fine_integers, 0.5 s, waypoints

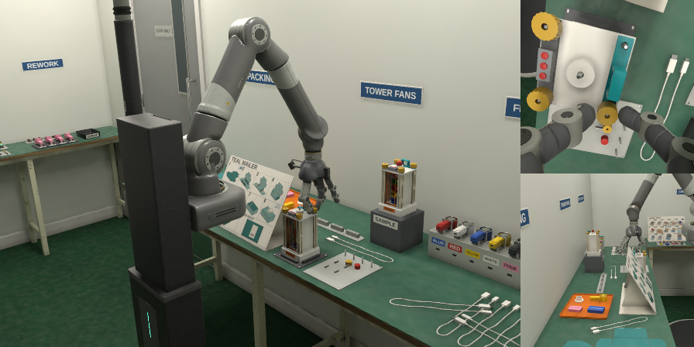R 500 -16 197, 1 0 -100, 98 18 1, 23, tips 0 -24 175, 30 103 173, 0 22 178, -30 103 173. Base. Camera -709 -1259 881, 59 75 -31, 78 -63 -4
50014,-1582,19719,20033,24148,50,2298,0,-2447,17549,3034,10337,17275,0,2181,17842,-3034,10293,17318,0,0,0

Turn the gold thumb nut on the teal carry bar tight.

50071,-1628,19707,11373,29282,26,2414,0,-2425,17572,3034,12038,16099,0,2195,17837,-3034,12407,15733,-18,0,-3
